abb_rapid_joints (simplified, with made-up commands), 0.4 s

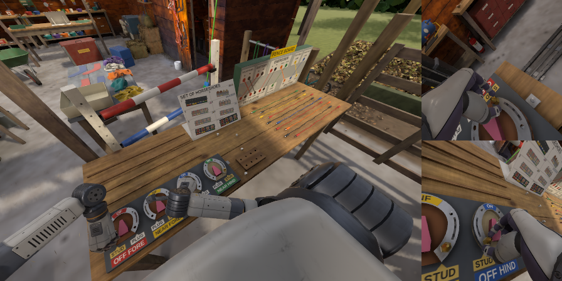R joints 6 14 -51 115 -24 -103 79, 394 -88 913, 0 0 -100, 83 -56 0, 11, tips 16 29 124, 16 64 126, 7 45 63, -10 43 56, -22 41 51. L joints 54 40 -85 91 84 -104 -143, 391 237 912, 0 0 -100, 96 -29 0, 11, tips 15 -28 124, 16 -64 126, 7 -44 64, -10 -42 57, -22 -41 52. Torso joints 864. Base. Camera 116 -44 1573, 55 -37 -75, -55 -83 0
T_ROB_R: MoveAbsJ [6.0,14.4,-51.0,114.8,-24.0,-103.1,79.1], v10, fine, tool0;
T_ROB_R: g_MoveTo 10.6;
T_ROB_R: Set_thumb [16.3,28.9,124.4];
T_ROB_R: Set_index [15.8,63.7,125.9];
T_ROB_R: Set_middle [6.7,45.2,63.0];
T_ROB_R: Set_ring [-10.0,43.0,55.9];
T_ROB_R: Set_little [-21.6,41.3,50.9];
T_ROB_L: MoveAbsJ [54.5,40.0,-84.5,91.3,83.8,-103.6,-143.2], v10, fine, tool0;
T_ROB_L: g_MoveTo 11.1;
T_ROB_L: Set_thumb [15.3,-27.7,124.3];
T_ROB_L: Set_index [15.7,-64.1,125.6];
T_ROB_L: Set_middle [6.5,-43.6,64.5];
T_ROB_L: Set_ring [-9.8,-41.9,57.5];
T_ROB_L: Set_little [-21.9,-41.0,52.1];
Set_torso [863.7];
Set_base [0.0,0.0,0.0];

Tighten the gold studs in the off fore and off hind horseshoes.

T_ROB_R: MoveAbsJ [7.3,23.3,-53.2,119.2,-15.0,-91.0,67.9], v100, fine, tool0;
T_ROB_R: g_MoveTo 11.0;
T_ROB_R: Set_thumb [15.3,28.7,124.4];
T_ROB_R: Set_index [14.8,65.3,125.9];
T_ROB_R: Set_middle [6.7,43.7,69.9];
T_ROB_R: Set_ring [-9.9,40.5,63.6];
T_ROB_R: Set_little [-21.2,39.6,57.2];
T_ROB_L: MoveAbsJ [51.2,43.0,-78.8,89.5,90.1,-98.3,-130.3], v60, fine, tool0;
T_ROB_L: g_MoveTo 11.0;
T_ROB_L: Set_thumb [14.8,-27.9,124.3];
T_ROB_L: Set_index [14.8,-65.0,125.3];
T_ROB_L: Set_middle [6.5,-43.1,70.1];
T_ROB_L: Set_ring [-9.9,-40.7,63.2];
T_ROB_L: Set_little [-21.4,-39.6,57.1];
Set_base [0.0,0.2,0.0];
